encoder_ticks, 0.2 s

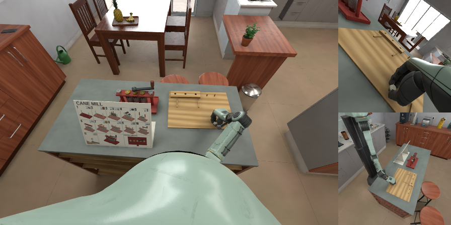R joints 32 20 82 30 -80 -55, 622 -204 29, 1 0 -100, 92 40 0, 13, tips 18 37 148, 31 69 150, 10 70 150, -13 50 71. Torso joints 740. Base. Head 11 56. Camera 99 14 848, 55 11 -83, 19 -98 0
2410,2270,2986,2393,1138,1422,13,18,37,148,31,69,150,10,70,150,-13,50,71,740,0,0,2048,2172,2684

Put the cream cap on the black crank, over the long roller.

2408,2269,2998,2389,1127,1430,0,25,76,131,27,48,142,7,51,139,-13,51,68,740,0,0,2048,2172,2684
